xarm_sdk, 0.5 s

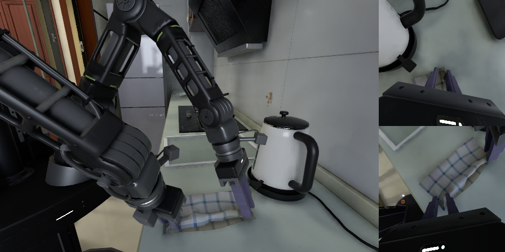R 362 225 822, -15 43 -89, 95 32 0, 24. L 488 380 824, 36 8 -93, 22 -98 0, 24. Camera 613 14 1166, -63 71 -31, 75 66 -1
right.set_servo_cartesian([361.7, 225.3, 821.7, -179.8, -27.0, 108.6])
right.set_gripper_position(184)
left.set_servo_cartesian([488.1, 380.1, 823.7, -180.0, -21.7, 12.6])
left.set_gripper_position(184)

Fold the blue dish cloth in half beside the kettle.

right.set_servo_cartesian([361.0, 224.0, 846.2, -179.8, -27.0, 108.6])
right.set_gripper_position(308)
left.set_servo_cartesian([486.1, 381.1, 848.2, -179.8, -21.8, 12.5])
left.set_gripper_position(308)
